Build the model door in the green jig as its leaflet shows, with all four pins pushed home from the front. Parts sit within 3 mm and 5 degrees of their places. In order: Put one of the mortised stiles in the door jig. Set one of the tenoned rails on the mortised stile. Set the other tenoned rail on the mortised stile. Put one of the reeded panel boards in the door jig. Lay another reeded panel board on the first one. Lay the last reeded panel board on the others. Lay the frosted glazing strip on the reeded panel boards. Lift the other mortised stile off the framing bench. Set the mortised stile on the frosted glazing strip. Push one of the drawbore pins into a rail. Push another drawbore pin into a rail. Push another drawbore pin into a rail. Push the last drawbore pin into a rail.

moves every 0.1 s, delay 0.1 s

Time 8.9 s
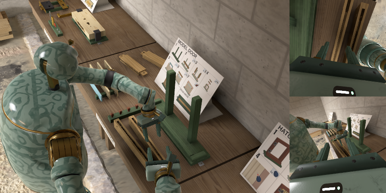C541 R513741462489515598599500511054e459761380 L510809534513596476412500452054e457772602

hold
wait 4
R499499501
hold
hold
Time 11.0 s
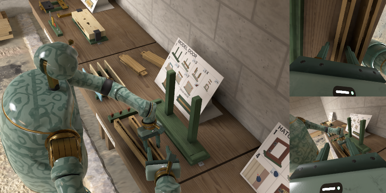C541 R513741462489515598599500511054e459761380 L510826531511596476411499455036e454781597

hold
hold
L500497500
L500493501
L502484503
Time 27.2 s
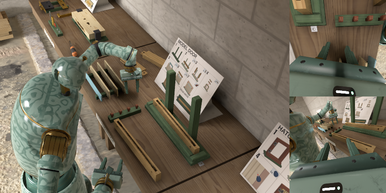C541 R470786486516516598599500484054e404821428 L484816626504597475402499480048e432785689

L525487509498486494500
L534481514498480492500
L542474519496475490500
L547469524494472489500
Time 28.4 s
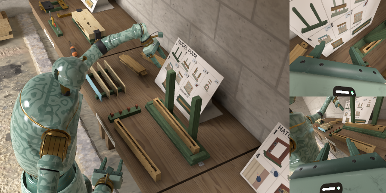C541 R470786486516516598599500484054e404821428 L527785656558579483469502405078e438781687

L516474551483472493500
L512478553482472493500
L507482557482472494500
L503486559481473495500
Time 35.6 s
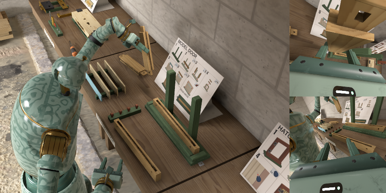C541 R470786486516516598599500484054e404821428 L502762640572569500537461416056e431770689

L492542459527514507500
L497544462521511507500
L501542467514507506500
L503532477507504504500
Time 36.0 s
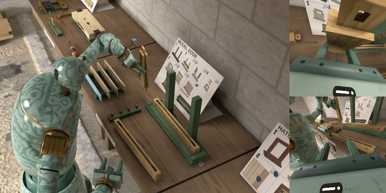C541 R470786486516516598599500484054e404821428 L500780624567573512522496403056e443768683

L504519488
L503509495
L502503499500500500500
L501500500
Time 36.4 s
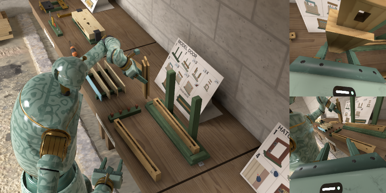C541 R470786486516516598599500484054e404821428 L501788619566574514520500402056e450770679

hold
L499499500
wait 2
R499497500 L499496500
R498490500500500499500e501493501 L498489500500500499500e491482501
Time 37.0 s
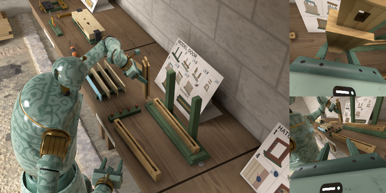C541 R470786486516516598599500484054e404821428 L501788619565574514520501402056e450770679

R497481500e500484501 L497480500e484467502
R496474500e500476500 L496471500e483461501
R498472500e501473498 L497470500e486464499
R501473500500500500500e500473497 L500473500e488467499
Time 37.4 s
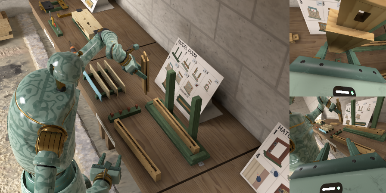C541 R469777486516515598599499484054e404815428 L500779619566574514520501402056e446759680

R501477500e499474498 L501477500e490472499
R500481500e497476499 L500481500e491476499
R501488500500500501500e495480500 L501488500e493481499
R501496500 L501496500e497491499
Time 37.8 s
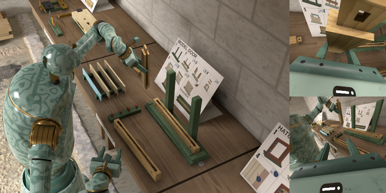C541 R469768486515515598599499485054e403804427 L501770619566574514520501402056e441746679

R501500500 Le499498500
hold
L500498500500500500500
hold
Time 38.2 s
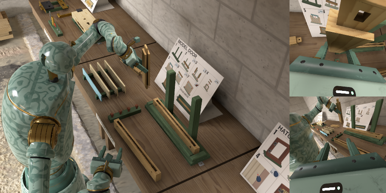C541 R470768486515515598599500485054e403802427 L502770619566574514520501402056e440744679

B501498501
B503491506
R500500499 B507479515
B512466524
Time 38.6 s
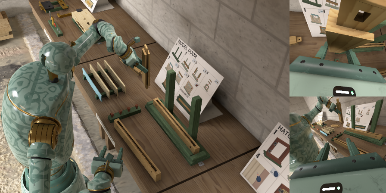C541 R471768485514516598599500486054e404802426 L502770619566574515521500402056e440744678

B516456530
B519448536
B521442541
B523440542
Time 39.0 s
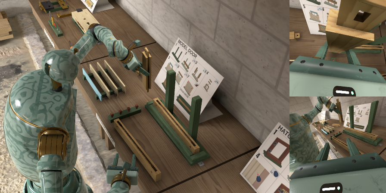C541 R485768475505516599600500495054e421802412 L503770611564574521530501405056e437744666

B523439542
L500499500 B521443539
B518450535
B515459528
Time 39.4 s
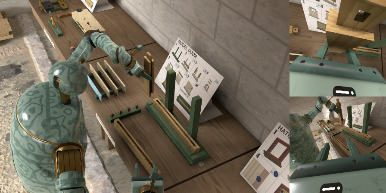C541 R504768465493515599600500507054e448802395 L506770602561574528541501409056e433744649

B511469521
B506482512
hold
hold
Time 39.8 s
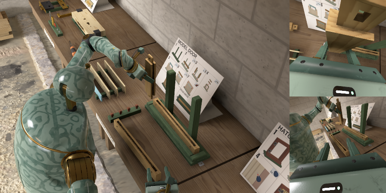C541 R513768461488515598599500512054e464802387 L507770598559574531546501411056e432744639

hold
hold
L505502503
L511505507
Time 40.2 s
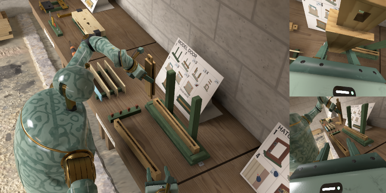C541 R513768461488515598599500512054e464802387 L507770598559574531546501411056e432744639

L517510511
L521514512499501500500
L520518512
L517519511499501499500
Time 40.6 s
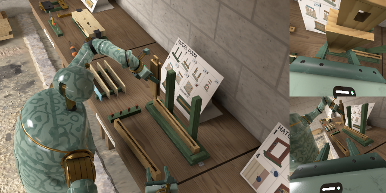C541 R512768461488516598599500512054e464802387 L515775603559575530545500411056e434748640

L511518507
L504514503500501500500
L500510500501501500500
L499507500
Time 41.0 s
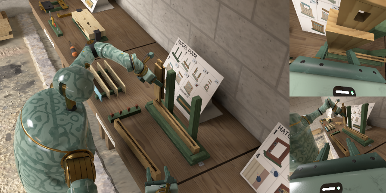C541 R512768461488516598599500512054e464802387 L519783606560575529544500410056e434754640

L499506500
L499506500
L499507500
L499509501
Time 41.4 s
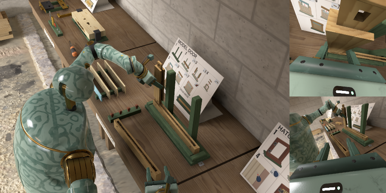C541 R512768461488516598599500512054e464802387 L519786605560575529544499410056e434755640

L500509501
L499510500
L499510500
L499510500
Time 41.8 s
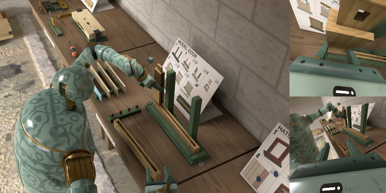C541 R512768461488516598599500512054e464802387 L519790605560575529544499410056e434757641

hold
L499502500
hold
hold
L499502501500500501522
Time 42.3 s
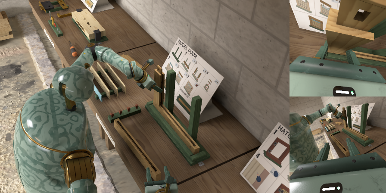C541 R512768461488515598599500512054e464802387 L519792605560574529544500410056e434758641

hold
hold
hold
L498497498
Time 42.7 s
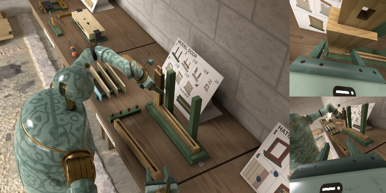C541 R512768461488515598599500512054e464802387 L519792606560575529544500410078e434758641

L494493495500500499500
L487489491
L480485488
L475483486
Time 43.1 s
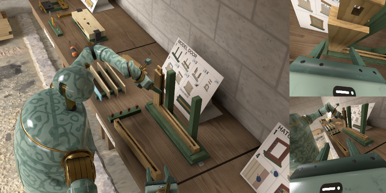C541 R512768461488515598599500512054e464802387 L515789603560574529544500410078e433757641

L473482486
L477485488
L483489491
L490494495
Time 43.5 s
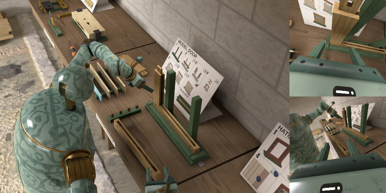C541 R512768461488515598599500512054e464802387 L505783598561574529544500410078e430752641

L496497498
hold
hold
hold
L499500500
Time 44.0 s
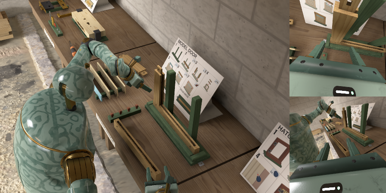C541 R512768461488515598599500512054e464802387 L503781597560574529544500410078e430751641

R499499500 L499499500
R499496500e500496500 L499495500e499495499
R498490500e499490499 L499489499e497489498
R498483499500500499500e498482498 L498482499e496484497
R498477499e498476498 L498477500500500499500e495481497
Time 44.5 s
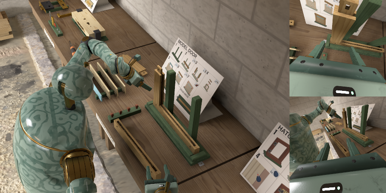C541 R512765461488516598599500512054e464800387 L503778597560574529544500410078e429749641

R499472499e499472497 L498473500e495477496
R499472500e500471497 L499472500e495476496
R499475500e498474497 L499475500e496478496
R499478500e498475498 L500477500e496479497
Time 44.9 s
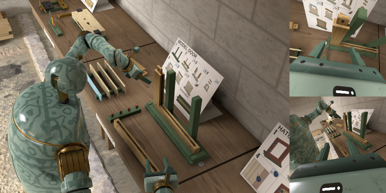C541 R512754461488516598599500512054e463789386 L503767597561574530544500410078e427740640

R500480500e497477498 L499480500e496480497
R500479500e498476498 L499480500e497480497
R500480500e497477499 L500480500e497481497
R500478500e497475498 L500478500e497479497
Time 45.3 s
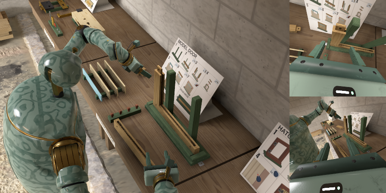C541 R512745461488515598599499512054e463778385 L503759597561574530544500410078e425731638

R500479500e497475498 L500478500e497479497
R500479500e497475498 L499479500e497480497
R500478500e498475498 L500478500e497479497
R500479500e498476498 L500479500e498480497
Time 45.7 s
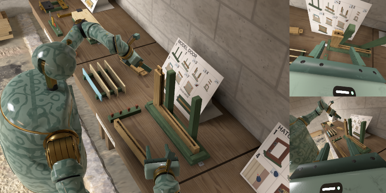C541 R512737461488515598599500512054e462768384 L503750597561574529544500410078e424722637

R500481500e498477498 L500480500e498481497
R500483500e497478499 L500482500e498483498
R500485500e496478499 L500485501500500501500e498484498
R501490500e496482499 L500491501e499488498
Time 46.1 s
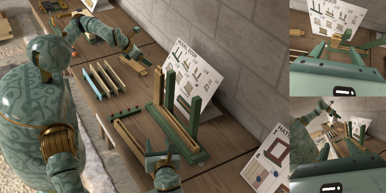C541 R512729461488516598599499512054e461758383 L503742597561574529544500410078e423714636

R501496500500500501500e498491499
hold
hold
hold
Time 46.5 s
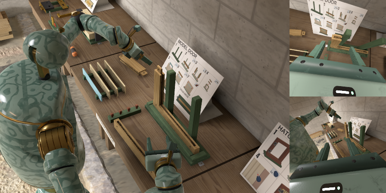C541 R513728461488515598599501512054e460753383 L503741597560574529544500410078e423712635

hold
hold
L500499500 B499502494
B497505482
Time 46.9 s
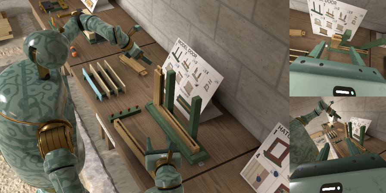C541 R512727461488515598599500512054e460753383 L503741597560574529544500410078e423712636

B494509470
B492513459
B491517448
B489520438
